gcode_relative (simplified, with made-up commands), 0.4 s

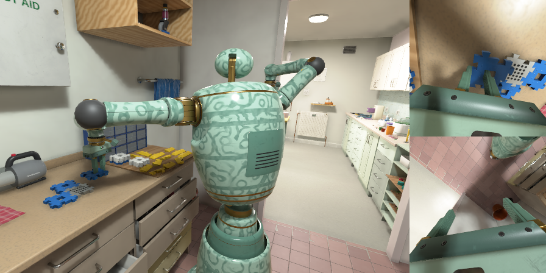R 326 -467 328, 0 0 -100, 0 100 0, 110. L 340 528 56, 0 -1 -100, -61 80 0, 27. Base. Camera -662 593 445, 83 -50 -24, -51 -86 4

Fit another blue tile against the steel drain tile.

T2 G91 G1 X-3.5 Y3.5 Z-17.4 A0.0 B0.0 C0.5 S13.2
